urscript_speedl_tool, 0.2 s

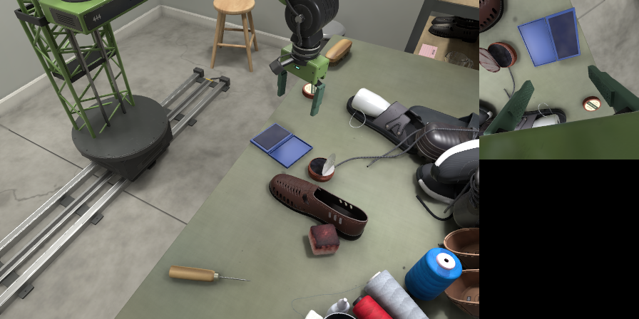R 152 560 710, 0 100 0, -69 0 73, 104. Base. Camera 1447, 0 75 67, 100 0 0

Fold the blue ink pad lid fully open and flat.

halt
